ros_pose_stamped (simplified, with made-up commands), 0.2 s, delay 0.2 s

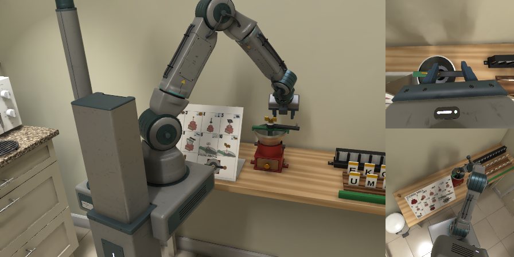R 563 -241 228, 59 15 -79, 24 -97 0, 56. Base. Camera -682 -589 727, 78 49 -39, 51 -86 -6
pose: {position: {x: 0.5628, y: -0.2415, z: 0.2285}, orientation: {x: -0.939, y: -0.115, z: -0.322, w: 0.041}}
gripper: {position: 0.0559}
base: {forward: 0.0000, left: 0.0000, turn_left: 0.000}

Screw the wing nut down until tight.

pose: {position: {x: 0.5302, y: -0.2300, z: 0.2273}, orientation: {x: -0.939, y: -0.115, z: -0.322, w: 0.038}}
gripper: {position: 0.0557}
base: {forward: 0.0001, left: 0.0000, turn_left: -0.001}
